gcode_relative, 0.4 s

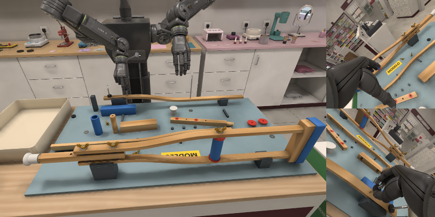R 386 -2 142, 2 2 -100, 100 0 2, 14, tips 13 25 104, 21 53 106, 5 52 105, -9 36 47, -18 35 43. L 536 227 291, 0 0 -100, -100 0 0, 81, tips 13 10 103, 18 -89 104, 3 -90 105, -11 -90 102, -24 -88 86. Base. Camera 1208 128 551, -83 5 -55, 7 100 -1

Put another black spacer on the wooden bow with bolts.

T1 G91 G1 X-0.1 Y-0.1 Z-24.0 A0.0 B0.0 C0.0 S0.0
